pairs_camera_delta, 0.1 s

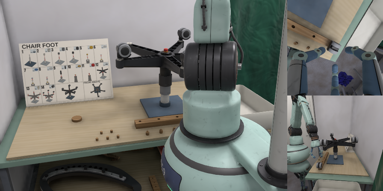R 297 -43 1123, 12 80 59, 97 -23 12, 60, tips 0 -38 146, 33 19 146, -33 19 146. Base. Camera 581, -2 -92 -40

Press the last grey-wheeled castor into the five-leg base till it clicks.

position x=+8 y=+27 z=+16 rotation rx=+0.7 ry=-0.3 rz=+0.4 grip=+1 thumb thumb_x=+0 thumb_y=+0 thumb_z=+0 index index_x=+0 index_y=+0 index_z=+0 middle middle_x=+0 middle_y=+0 middle_z=+0
